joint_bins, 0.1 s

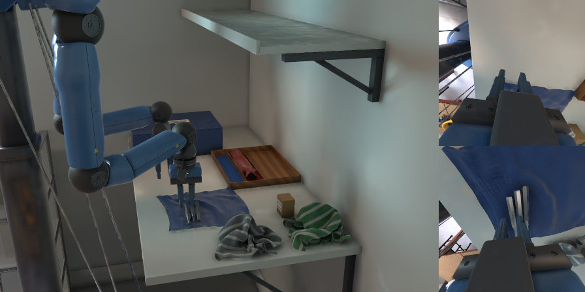R joints -28 -9 110 0 -101 -53, 343 -74 46, 0 0 -100, 99 -15 0, 22. L joints -21 -17 119 0 -102 106, 314 127 61, 0 0 -100, 100 -7 0, 30. Torso joints 746. Base. Camera 65 -1323 709, 28 89 -35, 95 -30 -1

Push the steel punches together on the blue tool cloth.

135 124 130 128 130 121 46 128 128 128 128 128 128 82 128 128 128 128
